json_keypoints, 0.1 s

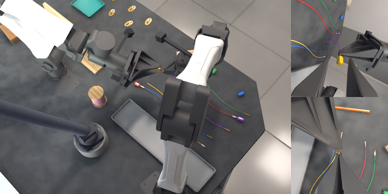R 298 -20 124, -29 43 -86, 84 54 -2, 2. L 282 10 128, 48 -78 -41, 28 -31 91, 36. Camera -44 -473 1073, 22 40 -89, 77 -64 -9
{"right": {"points": [333.3, -70.9, 226.8, 289.0, -25.7, 124.2, 307.6, -13.7, 123.8]}, "left": {"points": [224.5, 104.0, 176.9, 289.6, 1.9, 153.7, 274.1, 19.0, 102.6]}}

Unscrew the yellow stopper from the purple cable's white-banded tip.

{"right": {"points": [333.5, -70.8, 226.7, 290.0, -25.1, 124.1, 306.8, -14.3, 123.8]}, "left": {"points": [223.6, 103.0, 177.9, 280.4, 2.3, 142.7, 282.3, 16.7, 116.9]}}
